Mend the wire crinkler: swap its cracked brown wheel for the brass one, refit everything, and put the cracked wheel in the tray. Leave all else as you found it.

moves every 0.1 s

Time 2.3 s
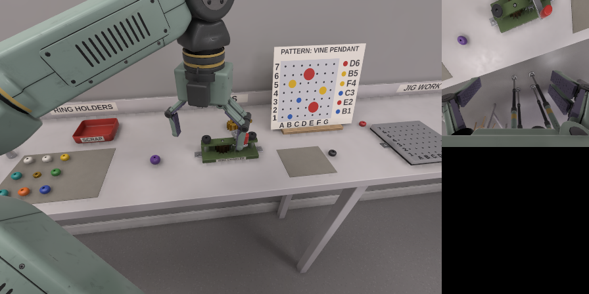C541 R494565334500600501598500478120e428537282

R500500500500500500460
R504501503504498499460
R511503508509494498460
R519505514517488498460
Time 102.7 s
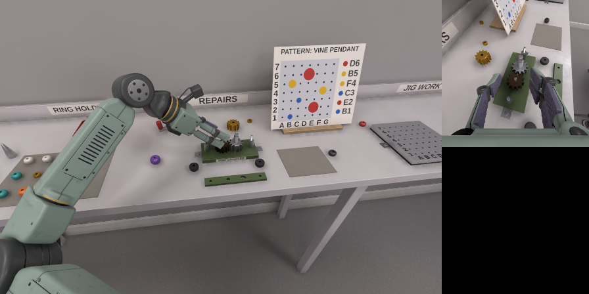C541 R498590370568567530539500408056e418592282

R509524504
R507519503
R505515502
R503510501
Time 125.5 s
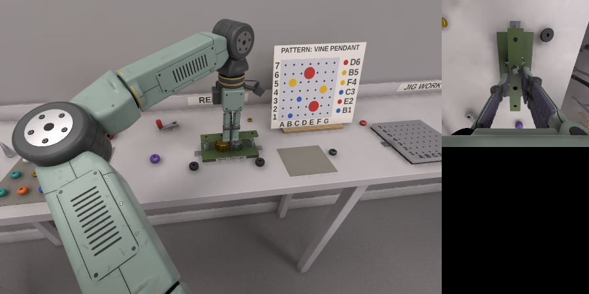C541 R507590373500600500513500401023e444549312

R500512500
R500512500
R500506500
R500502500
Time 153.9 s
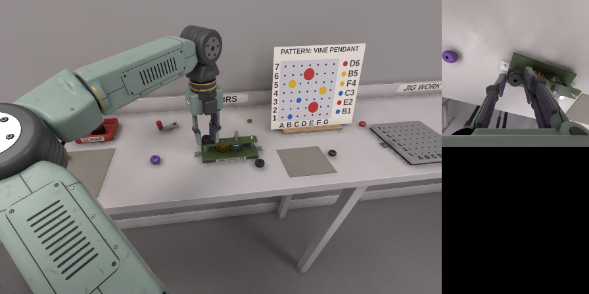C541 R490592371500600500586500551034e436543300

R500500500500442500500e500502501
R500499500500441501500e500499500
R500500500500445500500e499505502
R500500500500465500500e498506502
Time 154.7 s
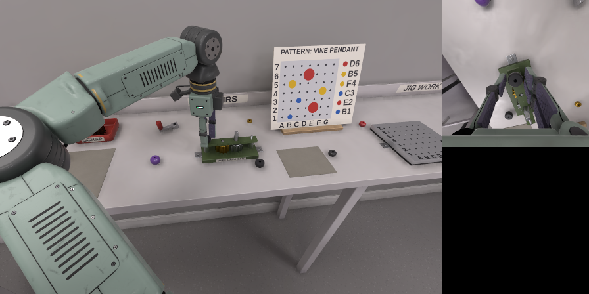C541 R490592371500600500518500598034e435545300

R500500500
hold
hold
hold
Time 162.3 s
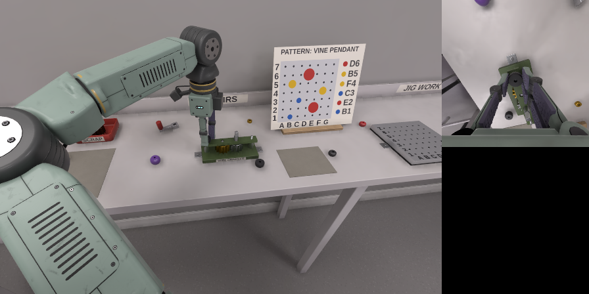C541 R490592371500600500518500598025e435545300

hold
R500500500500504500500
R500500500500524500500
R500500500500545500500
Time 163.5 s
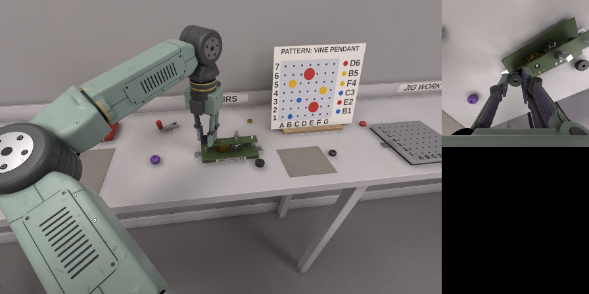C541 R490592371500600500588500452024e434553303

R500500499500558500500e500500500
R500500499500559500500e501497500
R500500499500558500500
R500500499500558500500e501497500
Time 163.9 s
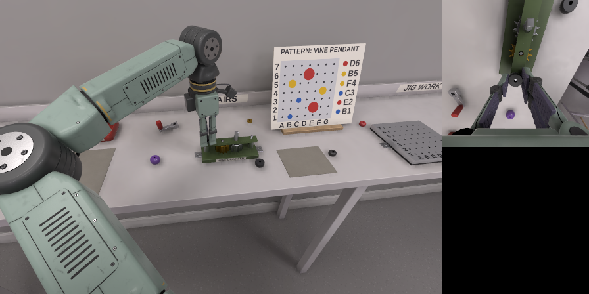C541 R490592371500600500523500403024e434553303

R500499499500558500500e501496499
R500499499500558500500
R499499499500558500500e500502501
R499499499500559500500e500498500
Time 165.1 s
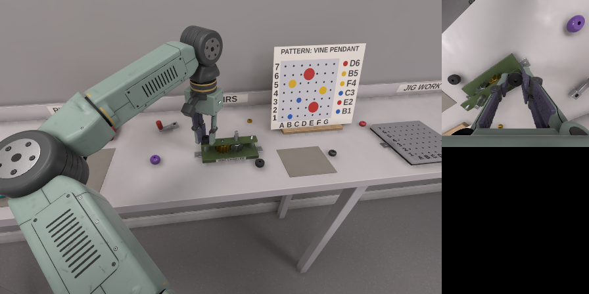C541 R490592370500600500411500547025e434557305

R500499500500504500500
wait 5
R500498500
hold
hold
R500498500500501500513
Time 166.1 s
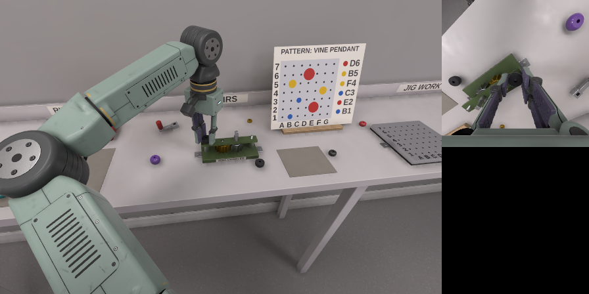C541 R490592370500600500412500548024e434557305

hold
hold
R500500500500500500500
hold
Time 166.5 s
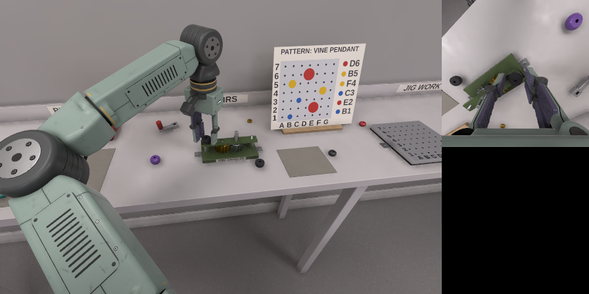C541 R490592371500600500412500548038e434557305

hold
R500493500
R500482500
R504475499500491500504
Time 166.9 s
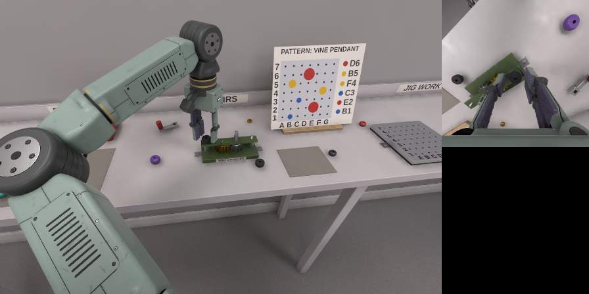C541 R490589371500600500412500548038e435555305

R510476497500474500500
R516481495500459500500e509476498
R519488494500451500500e509475497
R520493493500448500500
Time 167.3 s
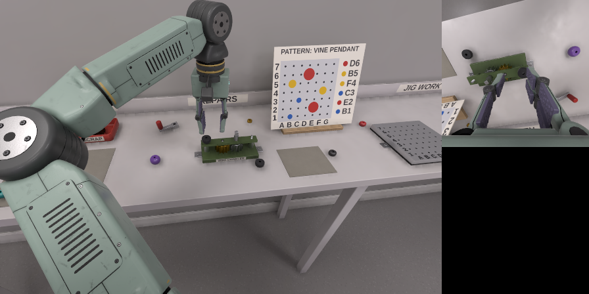C541 R495581369500600500400500508042e438546304

R520496494500447500500
R520498494500447500500
R521499493500446500500e509488501
R521500493500445500500e508494503
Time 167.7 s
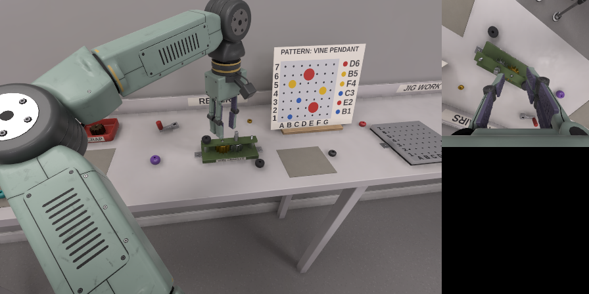C541 R504580366499600500422500437042e442539304

R520500494500446499500e507501507
R520500494500447500500e507502508
R520500493500446500500e507501508
R521502493500446500500e507503509
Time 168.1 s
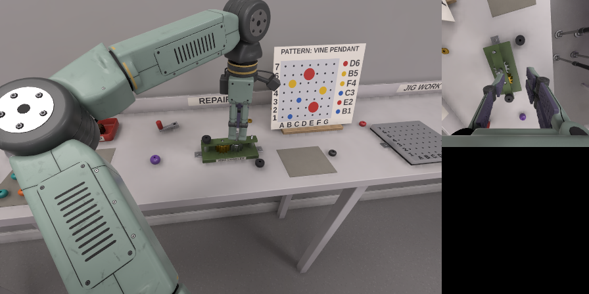C541 R513579363500600500498500400042e446538307

R521506493500446500500e508500507
R520511494500446500500e507504508
R520515494500446500500e506504508
R520519494500449500500e505511511
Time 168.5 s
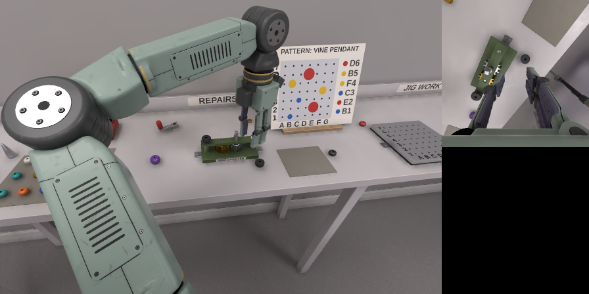C541 R522584360500600500569500427042e449540310

R518522494501453500500e505507508
R514522495500461500500e503508506
R510517496500470500500e502512508
R507513498500480499500e501511507
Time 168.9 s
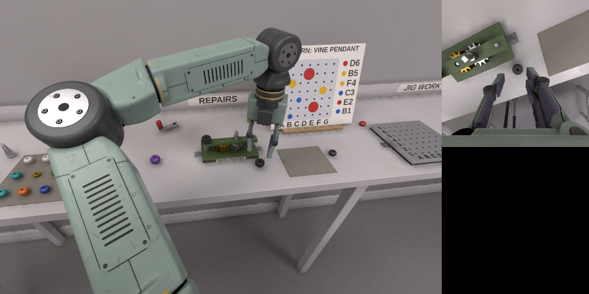C541 R528592358500600500597500477042e450543314

R504507499500490499500e501504503
R502503499500496500500e501500501
hold
hold
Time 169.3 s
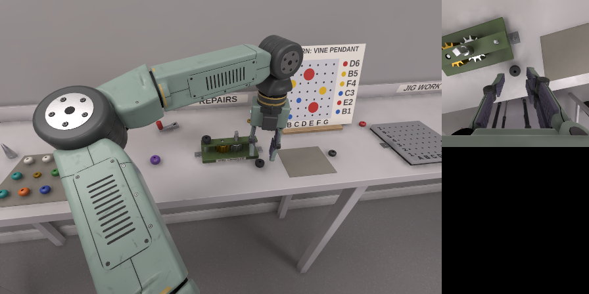C541 R529594358500600500599500486042e451545315

hold
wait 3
R500501500
hold
hold
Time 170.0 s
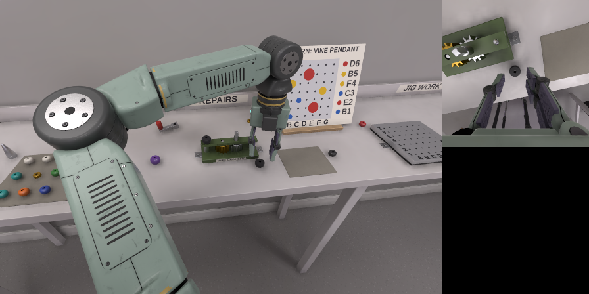C541 R529595358500600500599500486042e451545315

hold
R499508501
R499515501500499500500
R500519501
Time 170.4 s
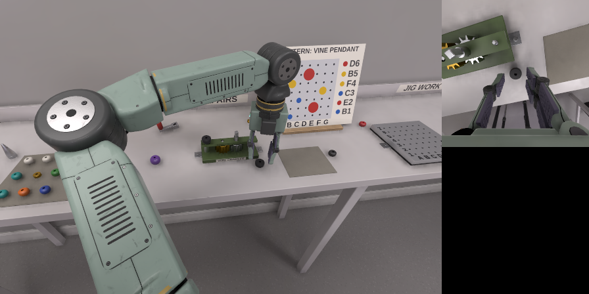C541 R529599358500600500599500487042e450546315

R500517500
R500514500
R500510500
R500506500
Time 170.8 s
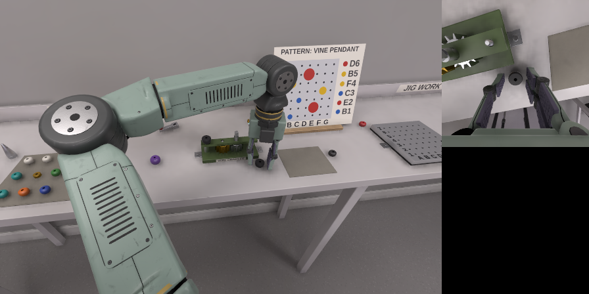C541 R529604358500600500599500487042e449549316

R500503500
hold
R500501500
R500501500500500500460
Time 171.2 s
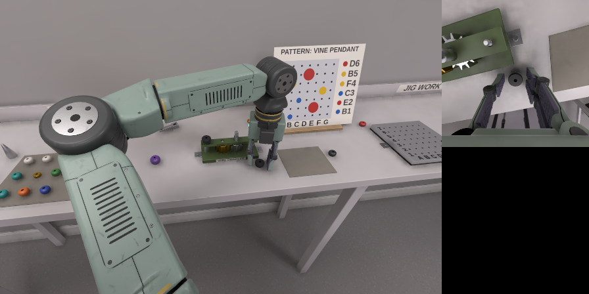C541 R529605358500600500599500487042e449549316

R500500500500500500460
R500500500500500500460
R500500500500500500463
R500500500
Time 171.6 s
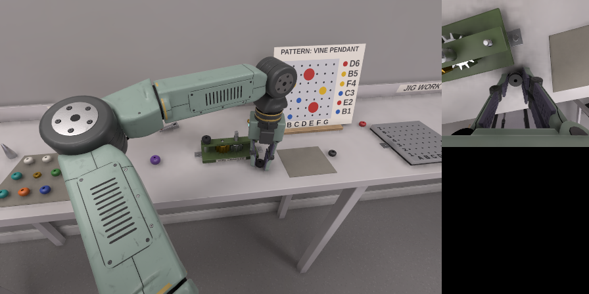C541 R529605358500600500599500487025e449549316

hold
hold
hold
hold
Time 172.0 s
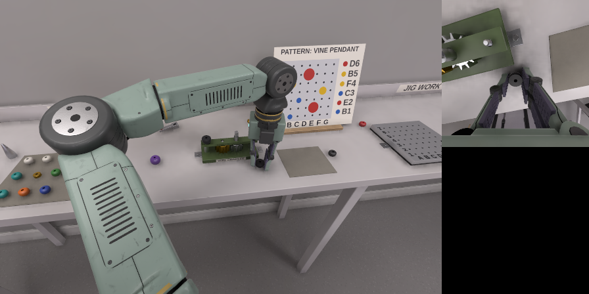C541 R529605358500600500599500487025e449549316

hold
R500487500
R500473501500496500500
R498461505500485500500
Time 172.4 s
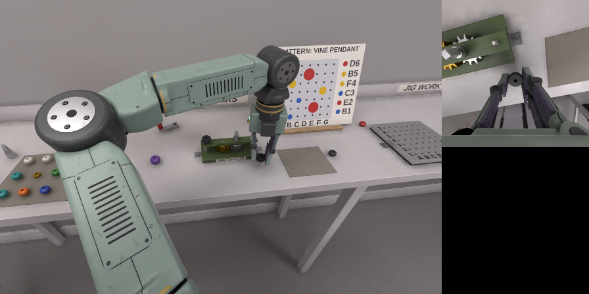C541 R529597359500600500600500491024e450546315

R497458510500473500500e509479495
R496465515500459500500e509489500
R495478517500450500500e509492502
R494491519500445501500e506500505
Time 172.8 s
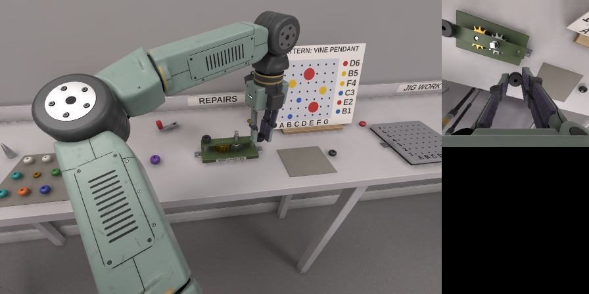C541 R527585364501600500591500541024e453540314

R494497519500445501500e506499504
R494501519500447500500e506497502
R494501518501448500500e504503504
R495502515501456500500e504504505
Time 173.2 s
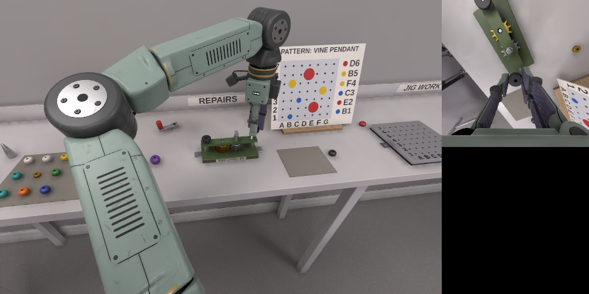C541 R525585373500600500527500596024e456541316

R497505511500467500500e503501502
R499507506500481500500e502499501
R500507502
R500505500
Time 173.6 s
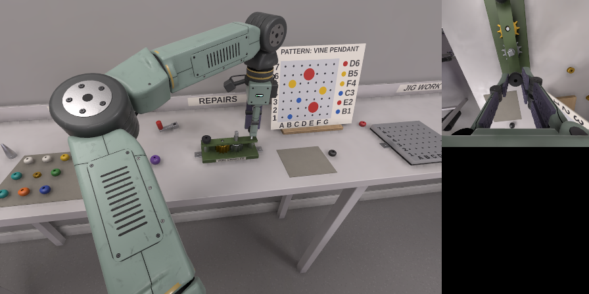C541 R524587375500600500504500600024e456541317

R499502500500500500500
hold
R500500500
R500501500500499500500
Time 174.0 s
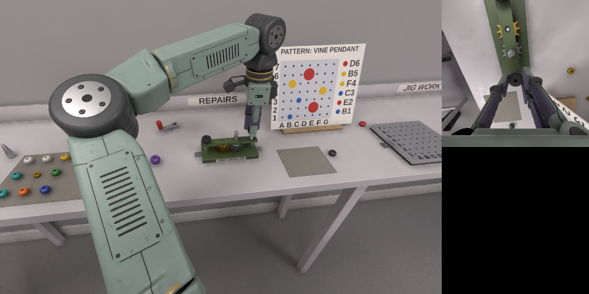C541 R524588375500600500504500600024e456541317

R500504500500493500500
R499507500500486500500
R500508500500483500500
R500507500500483500500
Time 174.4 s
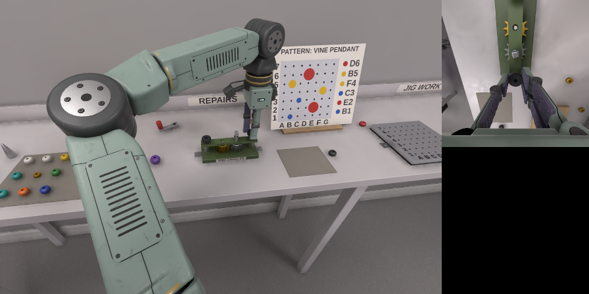C541 R524590375500600500484500599024e456541316

R500505500500486500500
R500504500500489500500
R499502500500493501500
R499501500500496500500
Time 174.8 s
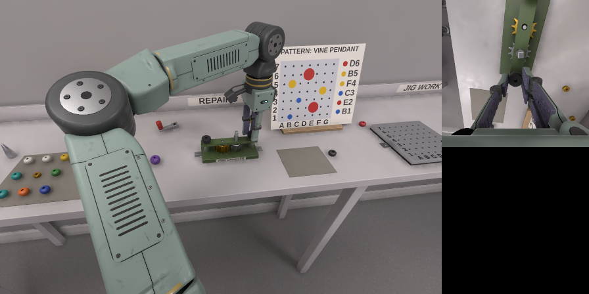C541 R524591375500600500471500596024e456540316

hold
hold
R499501500500522501500
R499501500500544501500
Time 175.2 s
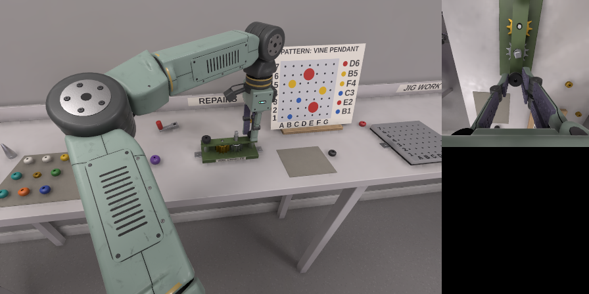C541 R524591375500600500491500600024e456541316

R499501500500555500500
R499501500500556500500e497518507
R499501500500558500500
R499501500500558500500
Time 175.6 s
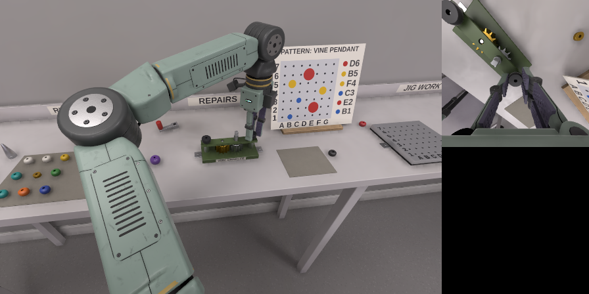C541 R524591375500600500557500582024e455547319

R499501500500556500500
R499501500500556500500
R499501500500557500500
R499501500500557500500e500502501
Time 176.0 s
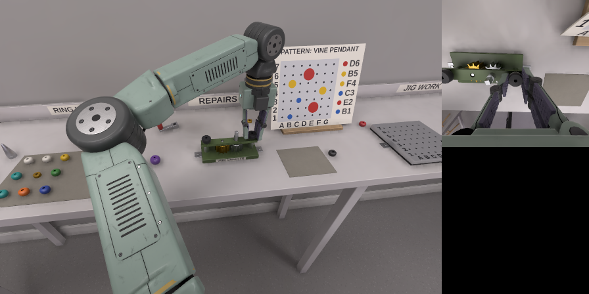C541 R524592375500600500600500505024e455552321

R499501500500556500500
R499501500500556500500
R499501500500557500500e500500500
R499501499500557500500e500495498
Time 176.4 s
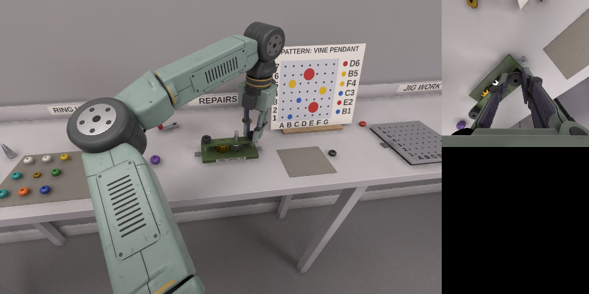C541 R524592375500600500573500432024e455553321

R499501499500557500500
R499501499500557500500e500504502
R499501499500556500500e500496499
R499500500500556501500
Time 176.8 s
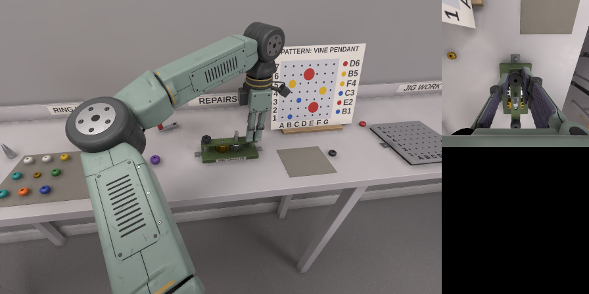C541 R524592375500600500502500400024e455552321

R499500500500557501500e500501500
R499500500500558500500e499499499
R499500500500556500500
R499500500500556501500
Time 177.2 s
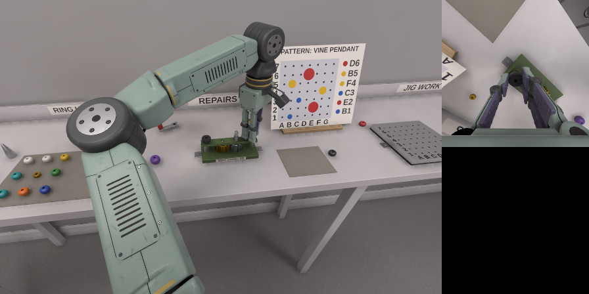C541 R524592375500600500428500430024e455552321

R499500500500556501500e500497499
R499500500500556500500e499494497
R498500500500556500500
R498500500500556500500e500500500
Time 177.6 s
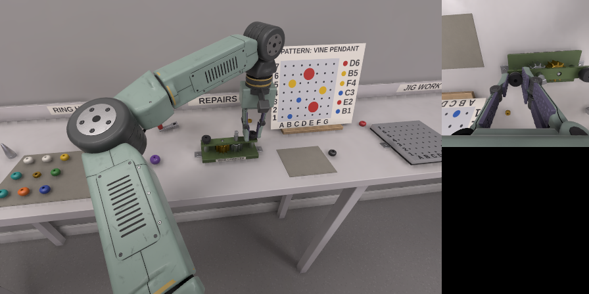C541 R524591375500600500400500494024e455553321

R499500500500556500500e500496499
R499500500500551500500
R499500500500533500500
R499500500500513501510
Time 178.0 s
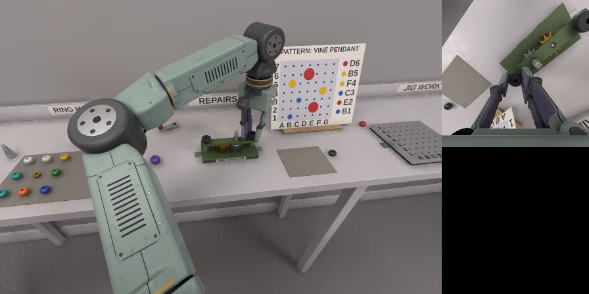C541 R524592375500600500420500559024e455553321

hold
R499501500500500500500
hold
R500500500
hold
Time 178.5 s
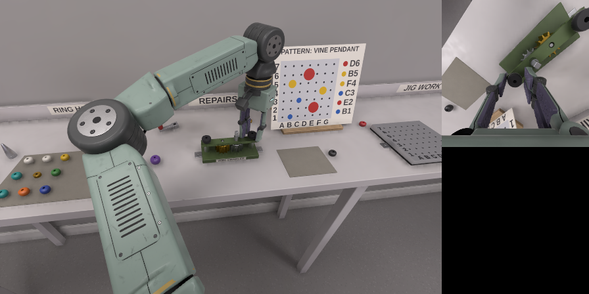C541 R524592375500600500420500560034e455553321

hold
hold
R500500500500477500500
R500500500500454500500
R500500500500443500500
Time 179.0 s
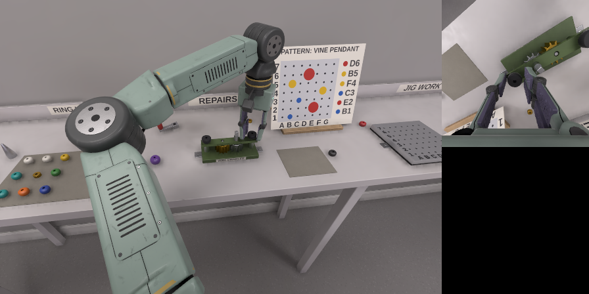C541 R524592375500600500405500531034e455551320

R500500500500444500500
R500500500500442500500
R500500500500442500500
R500500500500444500500e502483493
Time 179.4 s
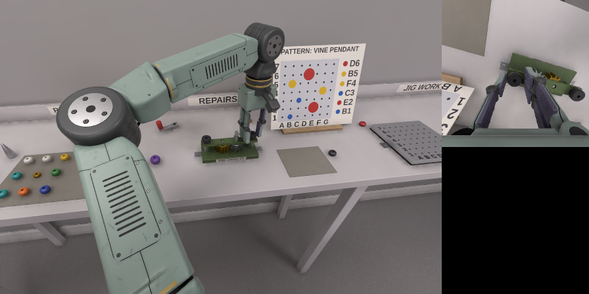C541 R524592375500600500413500451034e455546318

R500500500500444500500e501490496
R500499500500442500500e500498499
R500500500500443500500
R500500500500443500500e500500500
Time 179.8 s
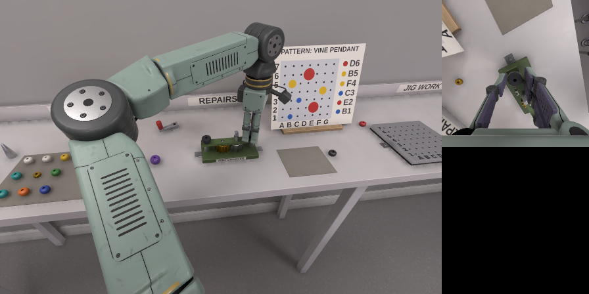C541 R524592375500600500467500406034e455543317

R500499500501444500500
R500501500500442500500e500502501
R500500500500443500500e500503502
R500500500500444500500
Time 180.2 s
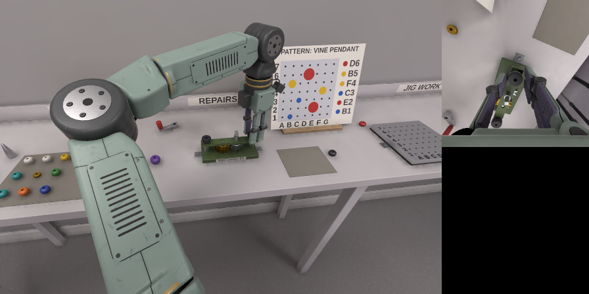C541 R524592375500600500546500411034e455543317

R500500500500442500500e500500500
R500500500500442500500e501500500
R500501501500442500500e500503501
R500499500500443501500e500502501
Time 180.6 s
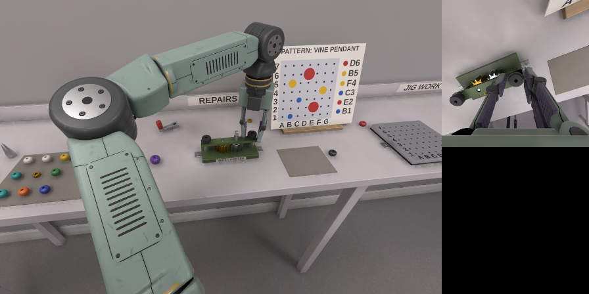C541 R524592375500600500599500484034e455543317

R500500500500443500500
R500500500500443500500e500500500
R500500500500443500500e500500500
R500500500500442500500e499505502
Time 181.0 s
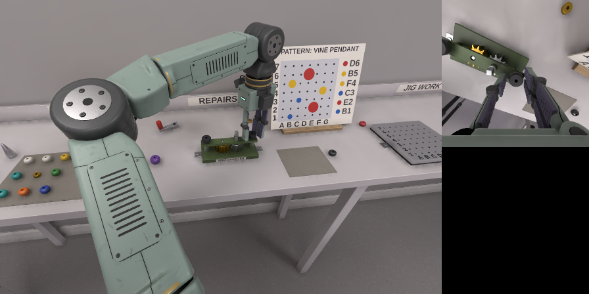C541 R524592375500600500578500562034e455543317

R500500500500443500500e500500500
R500500500500442500500e501497499
R500500500500447500500e500501501
R500500500500466500500
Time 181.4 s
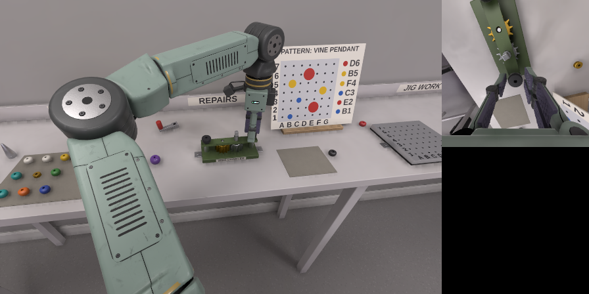C541 R524592375500600500509500600034e455543317

R500501500500487500500
hold
R500499500500500500465
hold
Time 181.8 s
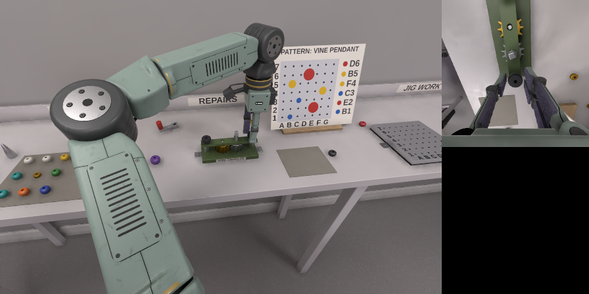C541 R524592375500600500498500600035e455543317

R500500500
hold
hold
hold
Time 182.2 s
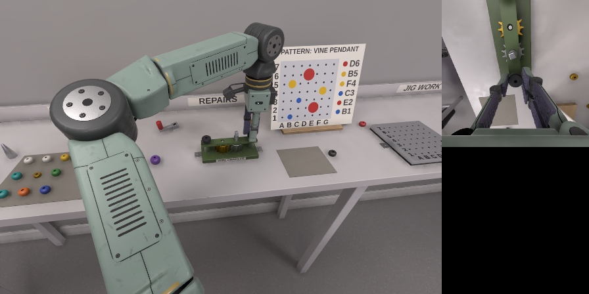C541 R524592375500600500498500600025e455543317

hold
hold
R500500500500504500500
R500500500500523500500
